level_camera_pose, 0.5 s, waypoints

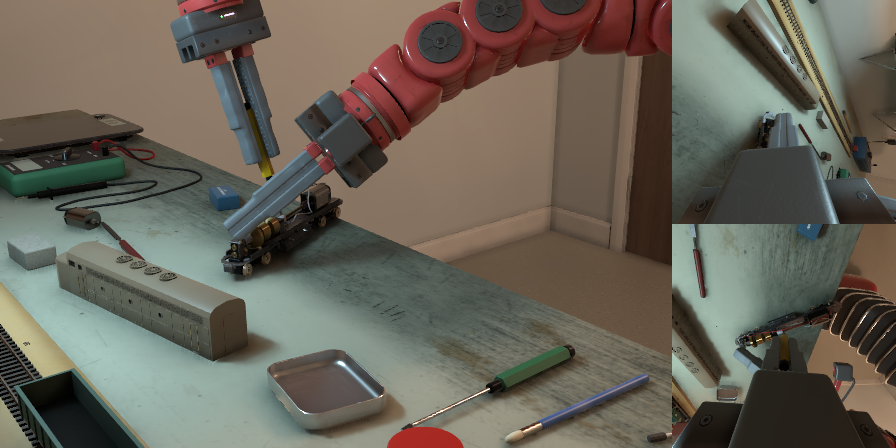R -79 193 801, 27 96 -12, 77 -14 62, 10. L -92 240 711, -78 57 -27, -61 -78 11, 0. Camera 1140, -1 32 95, 100 3 0
R480548450527596488577486562010 L477560428422557473439422511000

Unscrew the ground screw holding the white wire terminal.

R480549450527595488570489570001 L477561428423557473438422511000
